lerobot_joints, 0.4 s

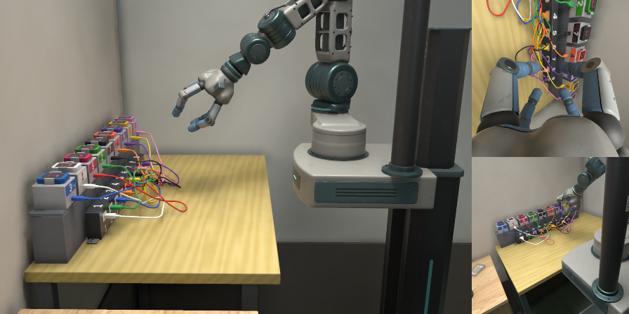R joints 89 -118 -7 141 19 5 63, 463 -73 217, 71 2 -70, 52 -69 50, 60, tips 0 -40 158, 39 0 158, 0 40 158, -39 0 158. Torso joints 593. Base. Camera 267 1257 479, 5 -96 -27, -100 -5 0
{"j1.pos": 89.2, "j2.pos": -117.6, "j3.pos": -7.3, "j4.pos": 140.5, "j5.pos": 18.9, "j6.pos": 4.6, "j7.pos": 63.0, "grip.pos": 38, "thumb_x.pos": 0.0, "thumb_y.pos": -39.7, "thumb_z.pos": 157.7, "index_x.pos": 39.3, "index_y.pos": 0.0, "index_z.pos": 157.5, "middle_x.pos": 0.0, "middle_y.pos": 39.5, "middle_z.pos": 157.7, "ring_x.pos": -39.4, "ring_y.pos": 0.0, "ring_z.pos": 157.8, "t1.pos": 592.8, "forward.pos": 0.0, "left.pos": 0.0, "turn_left.pos": 0.0}

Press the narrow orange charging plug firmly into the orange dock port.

{"j1.pos": 89.4, "j2.pos": -118.3, "j3.pos": -8.0, "j4.pos": 141.1, "j5.pos": 19.2, "j6.pos": 5.0, "j7.pos": 63.3, "grip.pos": 38, "thumb_x.pos": 0.0, "thumb_y.pos": -39.8, "thumb_z.pos": 157.6, "index_x.pos": 39.4, "index_y.pos": 0.0, "index_z.pos": 157.5, "middle_x.pos": 0.0, "middle_y.pos": 39.6, "middle_z.pos": 157.6, "ring_x.pos": -39.0, "ring_y.pos": 0.0, "ring_z.pos": 157.7, "t1.pos": 592.9, "forward.pos": -0.1, "left.pos": 0.0, "turn_left.pos": 0.0}
